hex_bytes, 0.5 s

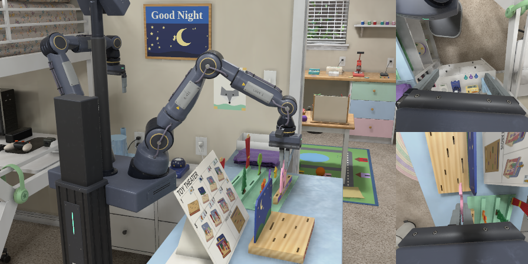R 315 560 1535, -1 100 0, -93 -1 36, 5. L -407 379 2126, 0 100 0, -86 0 52, 110. Base. Camera 789, 0 27 96, 100 0 0

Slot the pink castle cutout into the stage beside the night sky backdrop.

C76886A5D800800800FFF8048017FF800800800000800800800
